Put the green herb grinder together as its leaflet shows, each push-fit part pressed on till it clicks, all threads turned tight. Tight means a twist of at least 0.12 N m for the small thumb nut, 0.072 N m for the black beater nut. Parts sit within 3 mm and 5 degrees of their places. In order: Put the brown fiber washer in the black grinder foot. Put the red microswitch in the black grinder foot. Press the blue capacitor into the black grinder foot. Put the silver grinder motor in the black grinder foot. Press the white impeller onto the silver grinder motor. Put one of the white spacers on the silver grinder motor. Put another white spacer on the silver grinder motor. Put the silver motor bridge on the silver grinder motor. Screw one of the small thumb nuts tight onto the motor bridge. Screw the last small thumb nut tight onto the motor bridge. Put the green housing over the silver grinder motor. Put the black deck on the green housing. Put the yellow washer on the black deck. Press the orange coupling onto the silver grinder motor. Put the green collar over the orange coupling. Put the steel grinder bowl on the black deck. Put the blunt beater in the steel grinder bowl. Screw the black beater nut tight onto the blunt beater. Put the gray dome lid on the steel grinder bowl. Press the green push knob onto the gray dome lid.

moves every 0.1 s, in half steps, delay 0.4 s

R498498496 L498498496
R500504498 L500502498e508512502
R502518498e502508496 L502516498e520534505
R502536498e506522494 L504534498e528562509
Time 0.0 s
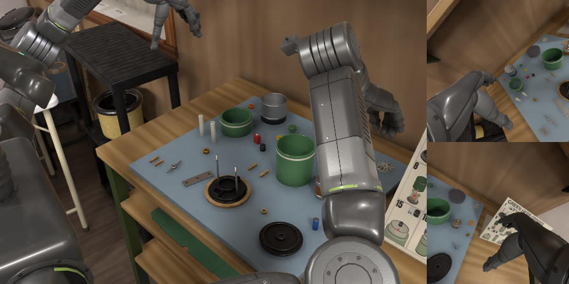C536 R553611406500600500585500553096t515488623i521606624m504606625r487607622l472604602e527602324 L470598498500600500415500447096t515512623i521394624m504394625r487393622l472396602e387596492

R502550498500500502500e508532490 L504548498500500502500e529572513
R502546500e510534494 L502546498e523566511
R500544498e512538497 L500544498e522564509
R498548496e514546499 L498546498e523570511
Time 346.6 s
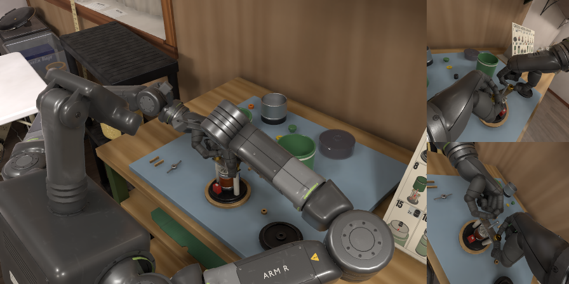C536 R501657442500600500534500594005t517533606i518560608m507545563r490543556l478542551e543631362 L491655451524557422404501471000t520459604i520447605m507456568r490459561l479460555e385645511

Lr500500501
Lm500500501
Rt501503498i501495497 Lt498501501
R498498498t500501500i500499500
R496496498t500499500i500501500 Lr500500499
Rt500498500i500501500 Lm500500499l501500499
R498496498t500497500i500502500
hold
Rt500499500
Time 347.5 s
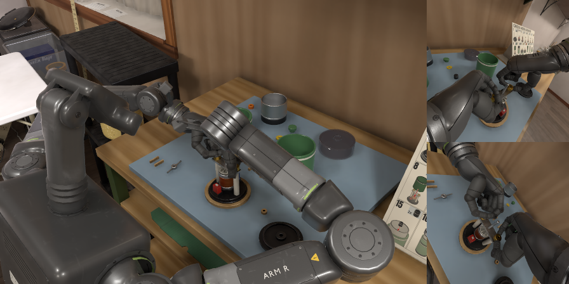C536 R501657442500600500534500594005t517532607i518561609m507545563r490543556l478542551e544631362 L491655451524557422404501471000t520459604i519447605m507457569r490459561l478460555e385645511

Rt500501500i500498499m500499505r500498504l500498504
Rt501505500i501494499m499499512r500498511l501497508
hold
Rt500504500i500500499
Rt500499499i500497498r500500501
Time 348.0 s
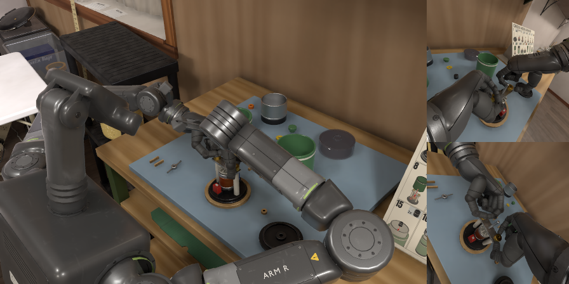C536 R501656442500600500534500594010t517529607i518563609m507545563r490543556l478542551e543631362 L491655451524557422404501471000t520459604i519447605m507457568r490459560l479460555e385645511

Rt500502498i500495497m500500499r500500498l500501499
Rt501504497i502492496m500500497r500500497l500500497
Rm500500497r500500497l501500497
Rt500505498i501492497m500500497r500500497l501501497
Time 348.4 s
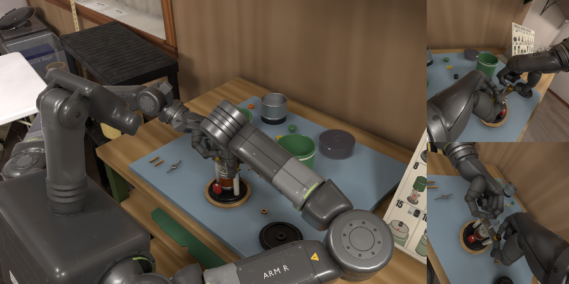C536 R501656442500600500534500594005t517532606i518562608m506544574r490540566l479539559e543631362 L491655451524557422404501471000t520459604i519447605m507457568r490459560l479460555e385645511

Rm500500497r500500497
Rm500500497r500500497l500500498
Rm500500497r500500497l500500498 Lm500500501l500500501
Rm500500497l500500498 Lr500500501
Rm500500497r500501497l500501498
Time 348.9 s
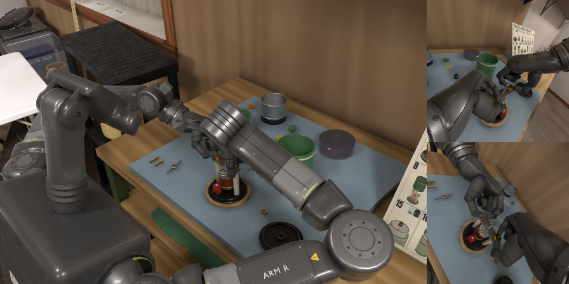C536 R501656442500600500534500594004t518533606i518561608m506544571r490540562l479539556e543631362 L491655451524557422404501471000t520459604i519447605m507457568r490459560l479460555e384645511

hold
Rm500500497l500501499
Rm500501498r500501499l500501499
hold
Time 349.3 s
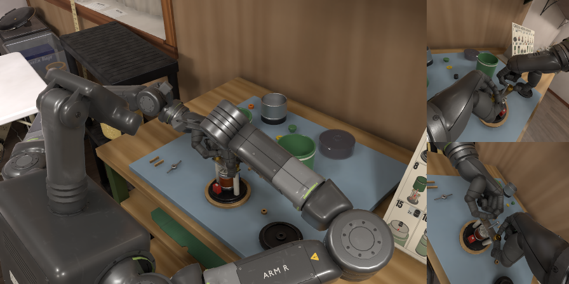C536 R501656442500600500534500594004t517533606i518561609m506544567r490540559l479540553e543631362 L491655451524557422404501471000t520459604i519447605m507457569r490459561l478460555e385645511

hold
Rr499501499
hold
hold
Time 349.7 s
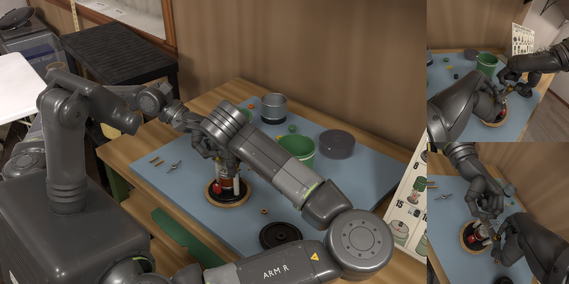C536 R501656442500600500534500594005t517533606i518561609m506545563r490542556l478542551e543631362 L491655451524557422404501471000t520459604i519447605m507457569r490459561l478460556e385645511

Ri501495498m500500501r500500501l500500501
Rt500499500i500503500m500500502r500499502
Rt500497500i501505500m500500503r500499502l500499502
Rt497498500i504504500r500499502l501499502
Rt492500500i508500500m500500502r500500502
Rt488502500i510496500m500500502r500500502l501500502
Rt490503500i507495500
Rt496505500i502494500m500500502r500500501
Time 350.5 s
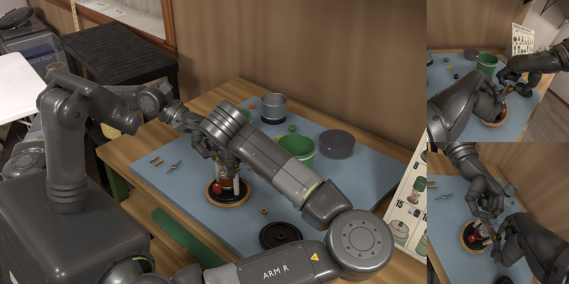C536 R501656442500600500534500594008t517531606i519564609m506545566r490541558l478541553e543631362 L491655451524558422404501471000t520459604i519447605m507457569r490459561l478460556e385645511

Rt503507499i497493498r500500501
Rt507509498i495491497l500500501
Rt507506498
Ri496494497r500500501
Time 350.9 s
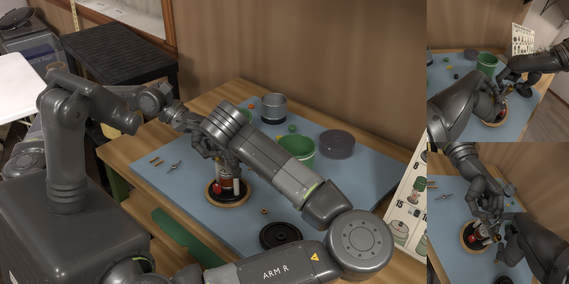C536 R501656442500600500534500594003t505534606i529560609m506545568r490541560l479541555e543631362 L491655451524557422404501471000t520459604i519447605m507457569r490459561l478460556e385645511

Rt507504497i495494496
Rt508504497i495494496m500500501
Rt508505497i495494496
Rt508506497i495494496
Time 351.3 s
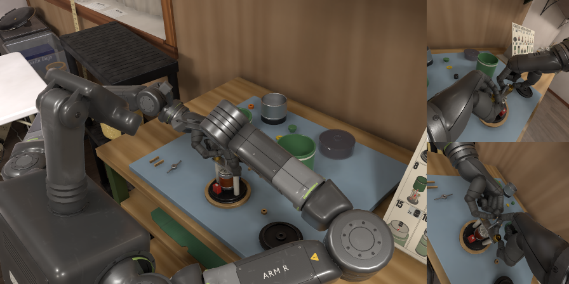C536 R501656442500600500534500594000t507537606i528557609m506545569r490541561l478541556e543631362 L491655451524557422404501471000t520459604i519447605m507457569r490459561l478460556e385645511

Rt508506497
Ri497493495
Rt506507496
Rt503499499i498500499
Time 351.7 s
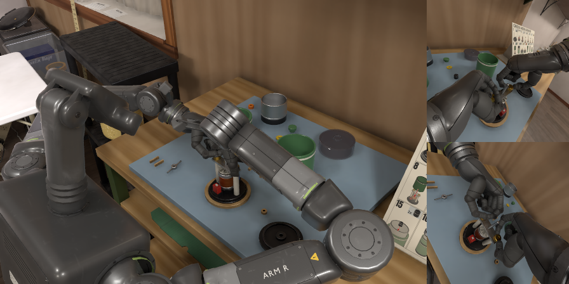C536 R501656442500600500534500594002t512535606i523560610m506545570r490541562l478541556e543631362 L491655451524557422404501471000t520459604i519447605m507457569r490459561l478460556e385645511

Rt502498500i499503500
Rt502497500i500504500
Rt499498500i501503500
Rt493499500i506500500
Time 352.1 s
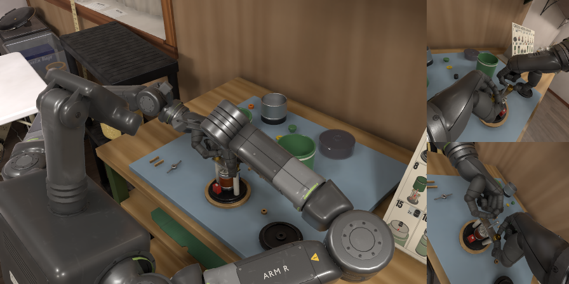C536 R501656442500600500534500594004t517533606i518561609m506545570r490541562l478541556e543631362 L491655451524557422404501471000t520459604i519447605m507457569r490459561l478460556e384645511

Rt488501500i510497499
Rt488503500i510495499
Rt493504500i505495500
Rt501507499i500493499
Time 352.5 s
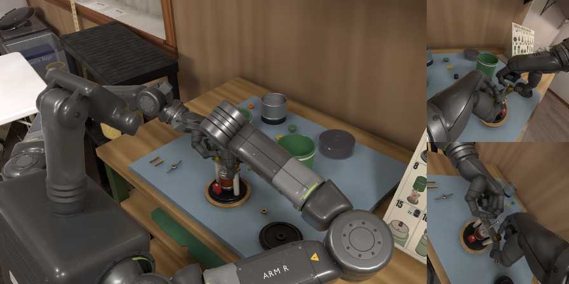C536 R501656442500600500534500594009t517531606i518565609m506545570r490541562l478541556e543631362 L491655451524557422404501471000t520459604i519447605m507457569r490459561l478460556e385645511

Rt506509498i496491497
Rt507509498i495491497
Rt506505499i495494498
Rt507504498i495494497
